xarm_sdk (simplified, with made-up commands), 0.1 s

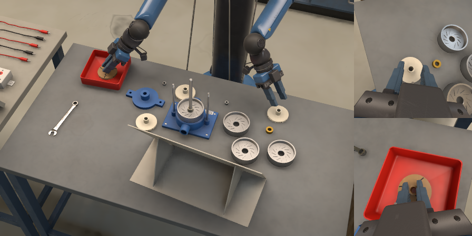R 376 -390 33, 32 -56 -77, -87 -50 0, 18. L 366 286 79, 33 56 -76, 86 -50 0, 38. Base. Camera 1539 325 1426, -57 -21 -79, -32 95 -1
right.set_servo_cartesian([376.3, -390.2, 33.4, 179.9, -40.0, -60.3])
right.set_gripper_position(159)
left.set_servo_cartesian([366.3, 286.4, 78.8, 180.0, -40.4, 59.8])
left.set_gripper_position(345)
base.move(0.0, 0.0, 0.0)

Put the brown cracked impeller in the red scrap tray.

right.set_servo_cartesian([376.6, -389.6, 33.6, 180.0, -40.0, -60.3])
right.set_gripper_position(340)
base.move(0.1, 0.1, 0.0)
